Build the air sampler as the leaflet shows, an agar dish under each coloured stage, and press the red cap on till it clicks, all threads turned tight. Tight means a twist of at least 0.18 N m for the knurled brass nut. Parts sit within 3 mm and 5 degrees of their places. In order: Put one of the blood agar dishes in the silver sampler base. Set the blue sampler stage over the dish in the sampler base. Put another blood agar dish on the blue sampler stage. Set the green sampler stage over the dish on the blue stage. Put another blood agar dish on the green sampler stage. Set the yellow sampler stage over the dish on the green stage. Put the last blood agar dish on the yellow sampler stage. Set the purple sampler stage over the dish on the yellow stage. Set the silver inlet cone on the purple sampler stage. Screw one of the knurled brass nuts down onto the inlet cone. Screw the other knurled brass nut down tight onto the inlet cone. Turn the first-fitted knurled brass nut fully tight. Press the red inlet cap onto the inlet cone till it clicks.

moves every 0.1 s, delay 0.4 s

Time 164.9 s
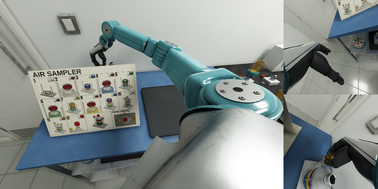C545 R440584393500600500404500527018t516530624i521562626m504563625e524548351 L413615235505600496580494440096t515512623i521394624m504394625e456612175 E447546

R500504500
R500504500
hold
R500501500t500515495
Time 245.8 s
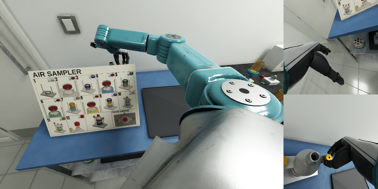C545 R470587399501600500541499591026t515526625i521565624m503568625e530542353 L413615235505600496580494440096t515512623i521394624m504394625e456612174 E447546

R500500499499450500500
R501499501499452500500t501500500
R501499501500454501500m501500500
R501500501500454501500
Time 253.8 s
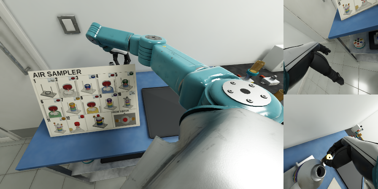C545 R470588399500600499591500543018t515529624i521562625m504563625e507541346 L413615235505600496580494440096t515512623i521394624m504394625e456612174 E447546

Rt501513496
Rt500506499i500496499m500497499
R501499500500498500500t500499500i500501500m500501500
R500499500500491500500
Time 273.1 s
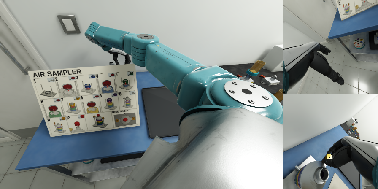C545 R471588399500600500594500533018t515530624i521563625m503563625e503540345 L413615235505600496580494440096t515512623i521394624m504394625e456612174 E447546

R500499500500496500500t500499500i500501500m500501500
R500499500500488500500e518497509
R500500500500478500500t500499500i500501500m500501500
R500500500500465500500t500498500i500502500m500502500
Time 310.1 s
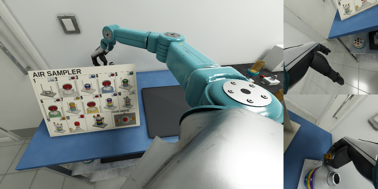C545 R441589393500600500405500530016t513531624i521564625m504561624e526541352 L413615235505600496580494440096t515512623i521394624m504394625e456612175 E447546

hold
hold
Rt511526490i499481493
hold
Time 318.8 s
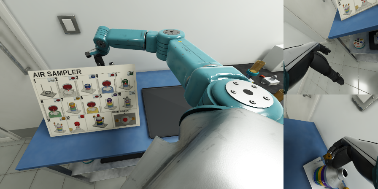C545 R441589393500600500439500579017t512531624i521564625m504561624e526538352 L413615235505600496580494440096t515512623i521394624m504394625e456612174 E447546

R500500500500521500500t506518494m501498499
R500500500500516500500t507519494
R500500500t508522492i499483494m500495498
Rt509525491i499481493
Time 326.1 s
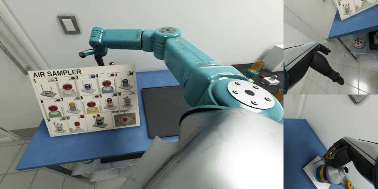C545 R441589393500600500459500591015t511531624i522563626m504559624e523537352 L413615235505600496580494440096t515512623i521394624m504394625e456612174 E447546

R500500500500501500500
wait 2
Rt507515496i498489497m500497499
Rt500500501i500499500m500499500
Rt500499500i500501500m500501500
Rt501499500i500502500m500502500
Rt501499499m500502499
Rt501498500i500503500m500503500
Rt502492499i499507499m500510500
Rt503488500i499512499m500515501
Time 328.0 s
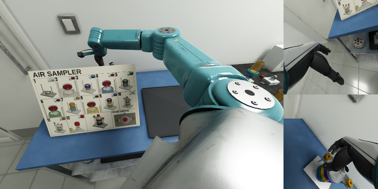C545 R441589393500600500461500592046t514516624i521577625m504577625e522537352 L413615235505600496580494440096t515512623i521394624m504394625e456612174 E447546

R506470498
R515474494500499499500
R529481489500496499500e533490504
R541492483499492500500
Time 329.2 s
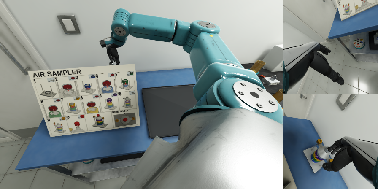C545 R467574383500600500440500580046t515516624i521577625m504577625e554533352 L413615235505600496580494440096t515512623i521394624m504394625e456612174 E447546

R541510484499481500500
R541511484499481500500e535505474
R541511484500480500500e533508472
R541510484500480500500
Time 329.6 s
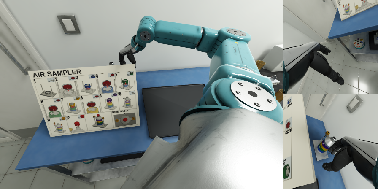C545 R485578376500600501420500560046t515516624i521577625m504577625e575536344 L413615235505600496580494440096t515512623i521394624m504394625e456612174 E447546

R541510484500481499500
R541511484500481499500
R541511484499480499500e519508474
R542511484499480500500e515510476
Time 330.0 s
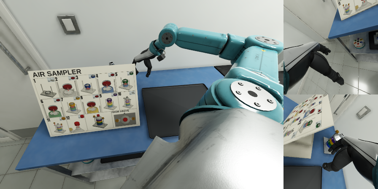C545 R502583369500600500406499535046t515516624i521577625m504577625e591539332 L413615235505600496580494440096t515512623i521394624m504394625e456612175 E447546

R542510484500480500500e513508477
R541510484500480499500e511506479
R541511484500481499500e510505479
R541511484500481499500e508506481
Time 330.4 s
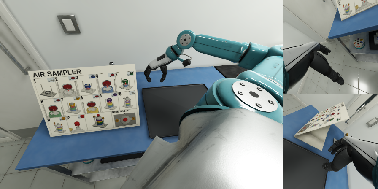C545 R520587362500600500400500507046t515516624i521577625m504577625e601541320 L413615235505600496580494440096t515512623i521394624m504394625e456612175 E447546

R541510484500480499500
R541510484500480499500
R542511485500481499500
R541510485500481499500
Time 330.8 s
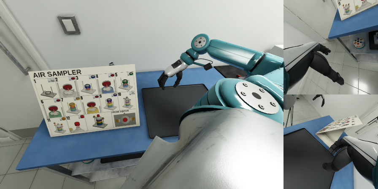C545 R538592355499600500402499478046t515516624i521577625m504577625e606545310 L413615235505600496580494440096t515512623i521394624m504394625e456612174 E447546

R541510484500480499500
R541511484499480499500
R541511484499481499500e504487490
R541510484500481499500e503474494
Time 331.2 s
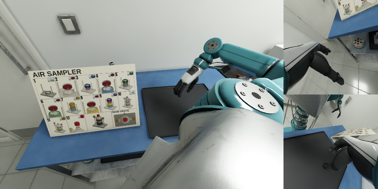C545 R556596349500600500413500452046t515516624i521577625m504577625e609546302 L413615235505600496580494440096t515512623i521394624m504394625e456612175 E447546

R542510484500480500500e502469495
R542510484500480500500e500471498
R543512484500482499500e500479496
R545515482500484499500e501490492
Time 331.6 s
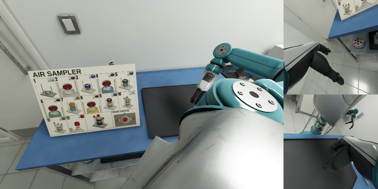C545 R573601342500600500430499429046t515516624i521577625m504577625e611543297 L413615235505600496580494440096t515512623i521394624m504394625e456612174 E447546

R542516483500487500500
R535516487500492500500
R523515492
R512512496501499499500
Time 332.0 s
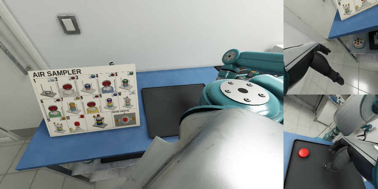C545 R592605335500600499453500412046t515516624i521577625m504577625e612532295 L413615235505600496580494440096t515512623i521394624m504394625e456612175 E447546

R504507498
R501503499
hold
hold
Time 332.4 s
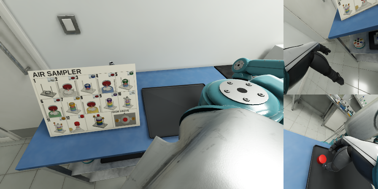C545 R607612329499600499464499407046t515516624i521577625m504577625e612532292 L413615235505600496580494440096t515512623i521394624m504394625e456612175 E447546

hold
hold
R500504502
R500509503
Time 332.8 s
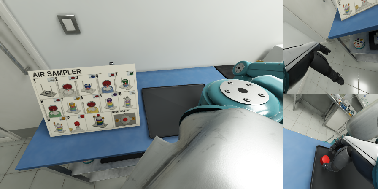C545 R608614328500600500464500407046t515516624i521577625m504577625e612533292 L413615235505600496580494440096t515512623i521394624m504394625e456612175 E447546

R500511502
R500510500
R500508500
R500506500
R500504500
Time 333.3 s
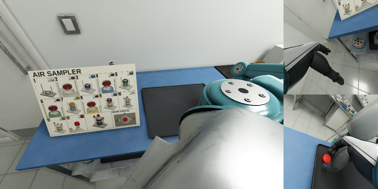C545 R608616329500600500465500407046t515516624i521577625m504577625e612534293 L413615235505600496580494440096t515512623i521394624m504394625e456612175 E447546

hold
hold
hold
Rt501505501i500495500m500495500
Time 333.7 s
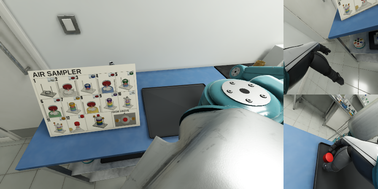C545 R608619329500600500464500407046t515516624i521577625m504577625e612535294 L413615235505600496580494440096t515512623i521394624m504394625e456612175 E447546

hold
Rt500505500i500495500m500495500
Rt500505500i500495500m500495500
Rt500505500i500495500m500495500
Ri500495500m500495500
Rt500504500i500495500m500495500
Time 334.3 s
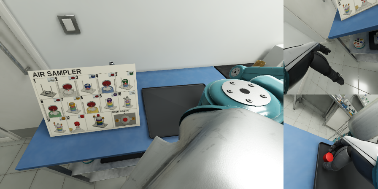C545 R608620329500600500464500407039t515519625i521574625m504573625e612536294 L413615235505600496580494440096t515512623i521394624m504394625e456612175 E447546

Rt500500499i500495500m500500499
Rt500508498i500496499m500498499
Rt502524493i499488496m500493498
Rt504534487i499481492m500489496
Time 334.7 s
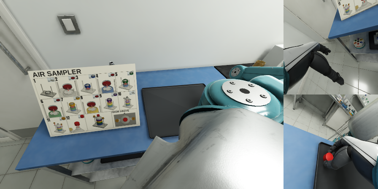C545 R608620329500600500464500407029t515524625i521568625m504568625e612536294 L413615235505600496580494440096t515512623i521394624m504394625e456612175 E447546

Rt503527491i499484494m501491496
R499494500
R498485501t502525492m501491497
R491475504500501500500
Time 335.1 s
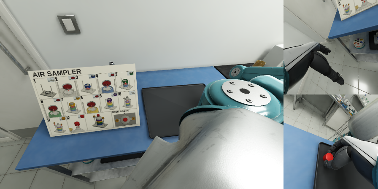C545 R608620329500600500464500407026t515526624i521566625m504567625e612536294 L413615235505600496580494440096t515512623i521394624m504394625e456612175 E447546

R479468509500503500500
R467468514500507500500t503528490i499482494m500490496
R460472518499512501500t504531488i499480493m500489496
R457476520499516501500t504534486i499478491m501487495
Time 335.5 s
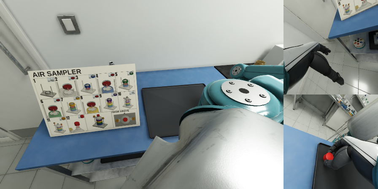C545 R608617329500600500465500406024t515527624i521565625m504567625e612534294 L413615235505600496580494440096t515512623i521394624m504394625e456612175 E447546

R456479520500518500500t504535485i499477491
R456482519500519500500
R456483519500520501500
R456483520500520501500
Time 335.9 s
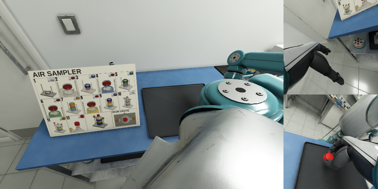C545 R595604335500600500455500411024t515527624i521565625m503566625e612530295 L413615235505600496580494440096t515512623i521394624m504394625e456612175 E447546

R456483520500520501500e497502511
R456484520500519500500e496503513
R456485520501519500500
R455485520500519501500
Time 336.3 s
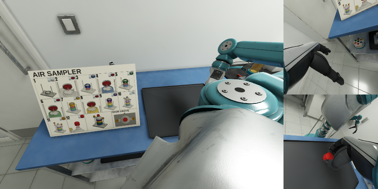C545 R576595343501600500432500426023t515528624i524565625m504567625e610529300 L413615235505600496580494440096t515512623i521394624m504394625e456612175 E447546

R455485520500520501500
R455486520500520500500t506535485m500486494
R456487519501519500500
R455488520501519501500
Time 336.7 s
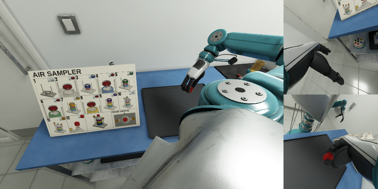C545 R557588351501600500414501448023t515528624i524565625m505567625e608529306 L413615235505600496580494440096t515512623i521394624m504394625e456612175 E447546

R455488520500520501500
R454489520500520500500
R454490521501519500500
R454491521501519500500
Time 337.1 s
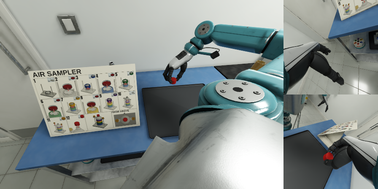C545 R537582360501600500403501475023t516528624i524565625m504566625e604528315 L413615235505600496580494440096t515512623i521394624m504394625e456612175 E447546

R455492521500520500500
R454493521500520501500
R454494521501519501500
R454495521501519500500i496477490
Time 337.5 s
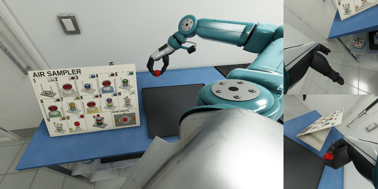C545 R518577368501600500400501503023t516528624i524565625m504566625e596528325 L413615235505600496580494440096t515512623i521394624m504394625e456612175 E447546

R454496521501520499500
R454496522501520500500e452519526
R453496522501520500500e450514522
R453497522501519500500
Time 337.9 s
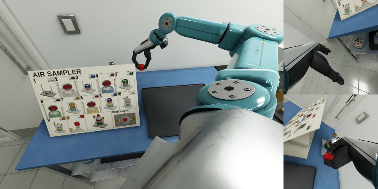C545 R498574377500600499405500531023t516528624i524565625m504566625e584533338 L413615235505600496580494440096t515512623i521394624m504394625e456612175 E447546

R452499522501516499500
R456502521501512499500
R464506517501507499500t501535485i500477491m501488495
R476508512501503499500
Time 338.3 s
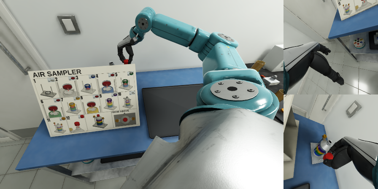C545 R477572386499600499418500557023t518527624i520566625m503565624e564541349 L413615235505600496580494440096t515512623i521394624m504394625e456612174 E447546

R488509507
R496507504
R499504501
hold
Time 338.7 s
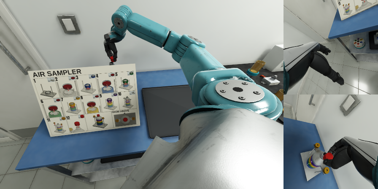C545 R459572394500600499429501571023t518527624i520566625m503565624e542544353 L413615235505600496580494440096t515512623i521394624m504394625e456612175 E447546

Rt500535485
hold
hold
R500503500
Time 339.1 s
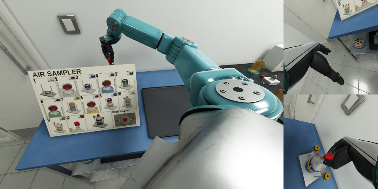C545 R455575395500600500430500571023t518527624i519566625m503565624e538545353 L413615235505600496580494440096t515512623i521394624m504394625e456612175 E447546

R500507500500501501500
R500509500499501501500
R500509500
R500508500
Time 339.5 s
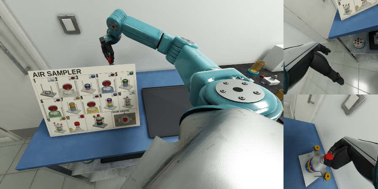C545 R455575395500600500430500571024t516527624i519565625m503566624e538545353 L413615235505600496580494440096t515512623i521394624m504394625e456612175 E447546

R500507500
R500504500
R500502500
hold
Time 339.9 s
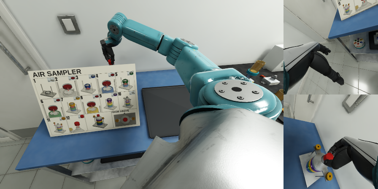C545 R455578395499600499430500572024t515527624i519565625m503566624e538546353 L413615235505600496580494440096t515512623i521394624m504394625e456612175 E447546

hold
Rt501535485
hold
hold
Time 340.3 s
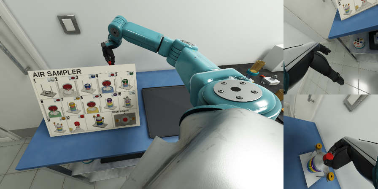C545 R455580395499600499430500572024t515527624i519565625m503566624e539547353 L413615235505600496580494440096t515512623i521394624m504394625e456612175 E447546

R500505500
R500509500
R500512501
R500514501
R501517501
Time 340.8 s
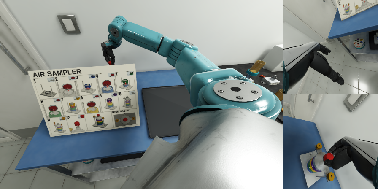C545 R455580395499600499430500572024t514527624i519565625m503566624e539547353 L413615235505600496580494440096t515512623i521394624m504394625e456612175 E447546

R501518501t506536484m502489496
hold
hold
R501513501
